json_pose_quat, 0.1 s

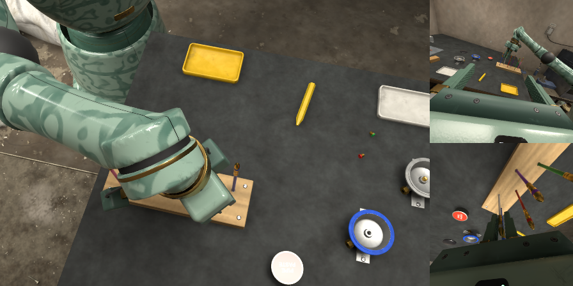R 729 -145 108, 2 28 -96, -100 5 -1, 14. L 455 259 241, 67 -74 -10, -74 -67 6, 110. Camera 861 -238 627, -32 24 -92, 60 80 0
{"right": {"position": [0.729, -0.145, 0.108], "rotation": [0.106, -0.682, 0.717, 0.094], "gripper": 0.014}, "left": {"position": [0.455, 0.259, 0.241], "rotation": [0.291, 0.687, -0.280, 0.604], "gripper": 0.110}}

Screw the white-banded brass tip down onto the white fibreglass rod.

{"right": {"position": [0.730, -0.144, 0.108], "rotation": [0.110, -0.642, 0.754, 0.087]}}
